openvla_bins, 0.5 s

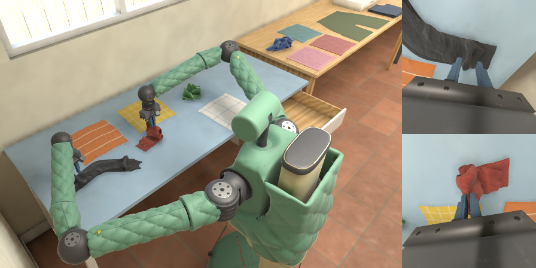R -266 -53 1782, 4 72 70, -63 56 -54, 8. L -605 189 1551, 1 75 66, -57 55 -61, 34. Base. Camera 2031, -1 -75 -66

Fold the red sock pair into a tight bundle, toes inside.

112 148 112 169 130 90 18 128 128 128 128 128 128 78 128 128 128
